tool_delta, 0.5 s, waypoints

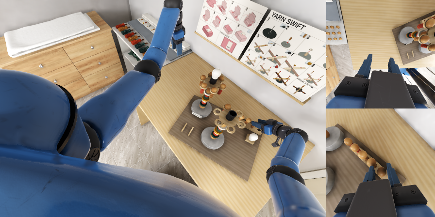R 585 785 388, -20 70 68, 96 0 29, 36. L 77 483 689, 16 98 7, 39 0 -92, 48. Base. Camera 874, 0 85 53, 100 0 0

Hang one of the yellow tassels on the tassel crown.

R500499501500499500466 B500500500
